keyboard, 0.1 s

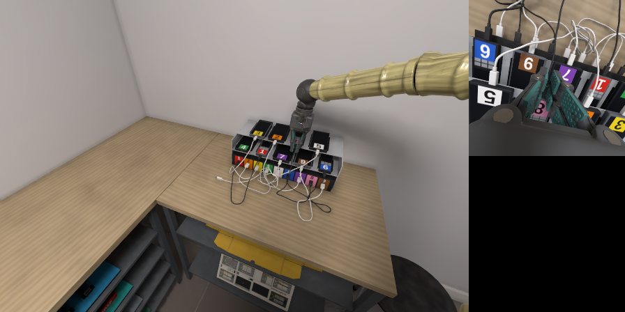R 261 494 709, -4 100 -7, -92 -1 40, 9. Base. Head 1 38. Camera 648, 0 61 79, 100 0 0

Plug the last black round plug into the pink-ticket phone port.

> r1 z11
